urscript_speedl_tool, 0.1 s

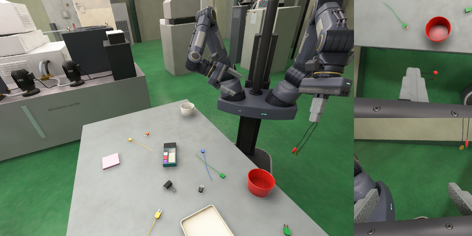R 248 315 736, 84 45 -29, -46 33 -82, 110. L 402 319 436, -22 89 -41, -36 32 88, 0. Base. Camera 601, -4 54 84, 100 8 0

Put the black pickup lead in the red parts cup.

speedl(in_tool([0.001, -0.004, 0.001, 0.00, 0.00, 0.00]), a=5) # right
rq_move(0) # right
speedl(in_tool([-0.003, 0.001, -0.003, 0.00, 0.00, 0.00]), a=5) # left
rq_move(255) # left
set_base([0.038, 0.034, -0.03])
